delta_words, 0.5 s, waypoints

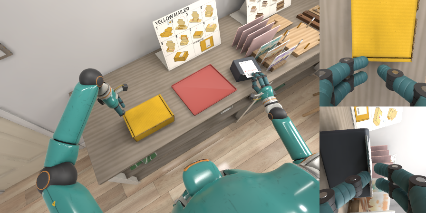R 440 730 544, -17 -1 98, 2 -100 -1, 5, tips 0 -11 146, 12 10 147, -12 11 147. L -239 617 325, 10 99 4, 45 0 -89, 12, tips 0 15 146, 12 -14 147, -12 -14 147. Base. Camera 1609, -9 88 47, 99 11 0

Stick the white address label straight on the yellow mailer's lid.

R up 13 close 5t500521490i500483493m500482493 L right 0t500500500i500500500m500500500
